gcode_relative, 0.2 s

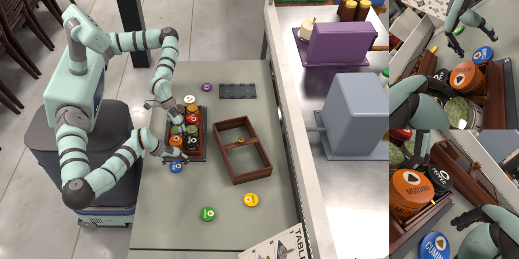R 462 -253 844, 0 0 -100, 100 8 0, 72, tips 13 -3 104, 20 81 107, 5 82 106. L 462 -103 856, -2 -1 -100, -70 71 1, 44, tips 12 -10 105, 21 -66 105, 5 -67 105. Base. Camera 617 -945 1873, -6 64 -77, 100 3 -5

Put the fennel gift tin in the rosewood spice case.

T1 G91 G1 X1.6 Y2.0 Z-14.6 A0.0 B0.0 C0.0 S64.9
T1 M100 (thumb) -0.4 6.1 0.4
T1 M100 (middle) 0.1 -3.5 -1.0
T2 G91 G1 X0.2 Y0.0 Z1.0 A0.0 B0.0 C0.0 S29.1
T2 M100 (thumb) -1.9 27.0 10.0
T2 M100 (index) 1.3 -14.5 3.1
T2 M100 (middle) 0.1 -13.9 4.9
